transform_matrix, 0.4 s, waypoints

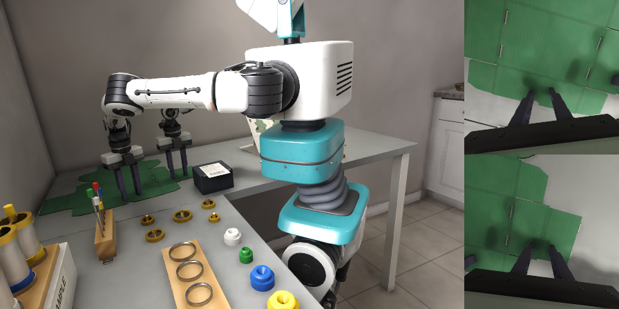R 558 0 15, 1 0 -100, -47 -88 0, 41. L 595 209 15, 0 0 -100, -18 -98 0, 42. Base. Camera -225 771 441, 53 -79 -32, -84 -53 -9
right matrix: 0.880 -0.475 0.005 0.558 -0.475 -0.880 0.002 0.000 0.004 -0.004 -1.000 0.015; gripper: 0.041
left matrix: 0.984 -0.175 0.003 0.595 -0.175 -0.984 -0.001 0.209 0.003 0.000 -1.000 0.015; gripper: 0.042
base: 0.000 0.000 0.000

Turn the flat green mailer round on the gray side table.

right matrix: 0.947 -0.321 0.005 0.559 -0.321 -0.947 0.004 -0.036 0.003 -0.005 -1.000 0.011; gripper: 0.042
left matrix: 1.000 -0.006 0.001 0.559 -0.006 -1.000 0.000 0.176 0.001 0.000 -1.000 0.011
